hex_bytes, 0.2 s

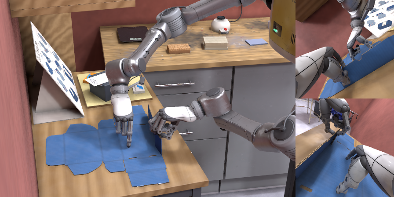R -81 895 1393, -1 100 -1, 14 0 -99, 66, tips 10 -5 134, 16 107 135, 7 47 80, -11 44 71. L 26 857 1325, -50 86 -10, 85 51 16, 1, tips 18 -37 120, 20 -62 119, 7 -47 74, -11 -44 65. Base. Camera 911, 0 47 88, 100 1 0

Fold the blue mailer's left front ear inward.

8007FC80080080080082E8008008008008008008008008008008008007FB7A77CA95E80C7FEF847FC8287F98017E07FD800800800800800800800800800
